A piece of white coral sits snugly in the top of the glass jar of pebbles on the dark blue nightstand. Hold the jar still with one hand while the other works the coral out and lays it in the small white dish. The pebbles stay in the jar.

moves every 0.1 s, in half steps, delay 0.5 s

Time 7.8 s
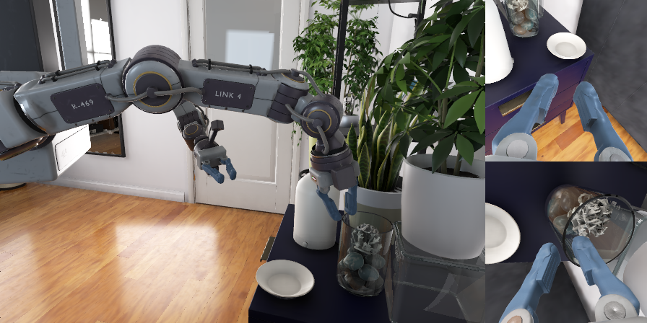C516 R548559371530595506594470517013e469500365 L493555415551536422415511449016e437488481

hold
R500502500500500500487
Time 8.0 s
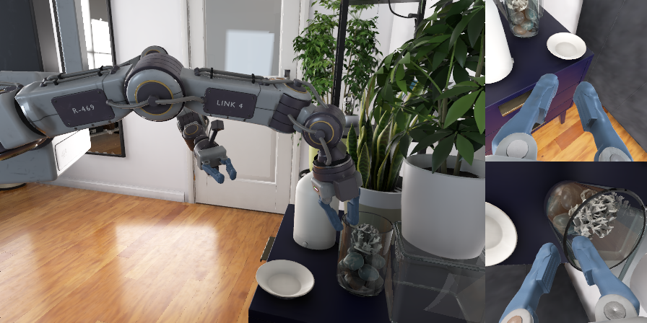C516 R549563370529595506594470517013e469501365 L493555415551536422415511449016e437488481

hold
hold
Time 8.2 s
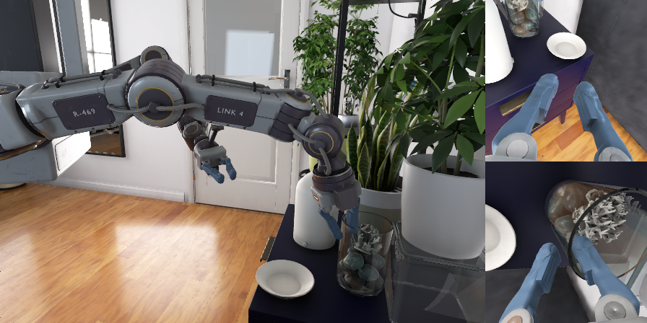C516 R549566369529595505594470517013e470503364 L493555415551536422415511449016e437488481

hold
hold
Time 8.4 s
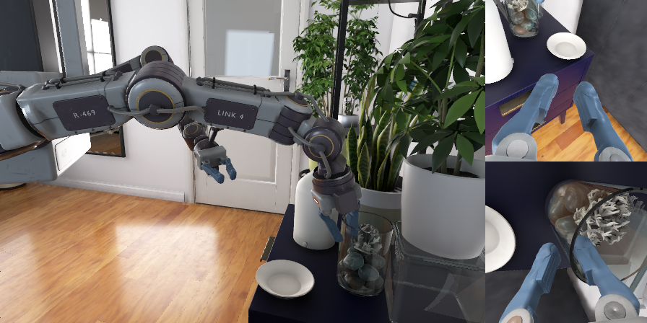C516 R549567369530595506594470517013e470504364 L493555415551536422415511449016e437488481

hold
R498498501
hold
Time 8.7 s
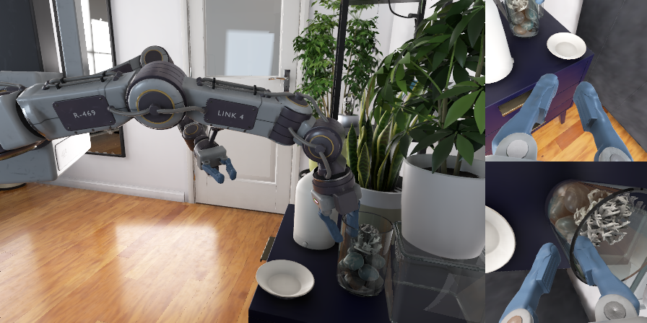C516 R549567369530595506594470517011e470504364 L493555415551536422415511449016e437488481

R500488500
R500466500
